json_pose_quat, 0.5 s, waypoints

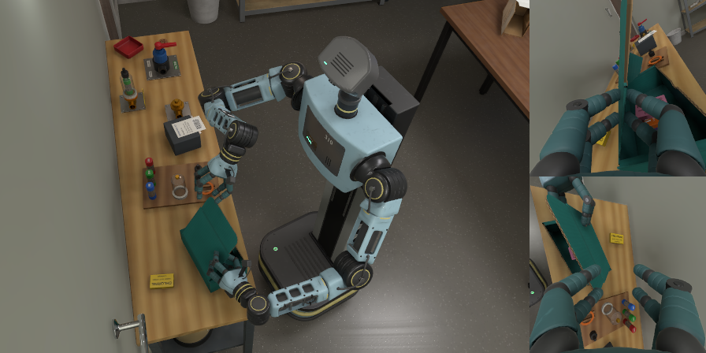R 486 -43 295, 58 11 -81, 78 -35 52, 42, tips 19 -29 131, 19 29 131, -19 29 131, -19 -29 131. L 533 87 139, 13 -98 -17, -82 -1 -57, 2, tips 18 17 128, 19 -2 128, -19 -3 127, -19 15 129. Base. Camera 768 670 1470, -32 -48 -82, -86 50 5
{"right": {"position": [0.486, -0.043, 0.295], "rotation": [0.134, 0.771, 0.555, 0.282], "gripper": 0.042, "thumb": [0.019, -0.029, 0.131], "index": [0.019, 0.029, 0.131], "middle": [-0.019, 0.029, 0.131], "ring": [-0.019, -0.029, 0.131]}, "left": {"position": [0.533, 0.087, 0.139], "rotation": [0.256, 0.393, -0.655, 0.592], "gripper": 0.002, "thumb": [0.018, 0.017, 0.128], "index": [0.019, -0.002, 0.128], "middle": [-0.019, -0.003, 0.127], "ring": [-0.019, 0.015, 0.129]}, "base": [0.000, 0.000, 0.000]}

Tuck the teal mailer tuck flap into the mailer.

{"right": {"position": [0.527, 0.027, 0.265], "rotation": [0.177, 0.684, 0.681, 0.192], "middle": [-0.019, 0.030, 0.131], "ring": [-0.019, -0.030, 0.131]}, "left": {"position": [0.535, 0.087, 0.137], "rotation": [0.254, 0.395, -0.655, 0.592], "gripper": 0.000, "thumb": [0.018, 0.006, 0.125], "index": [0.019, 0.020, 0.113], "middle": [-0.019, 0.016, 0.115], "ring": [-0.019, -0.009, 0.116]}}
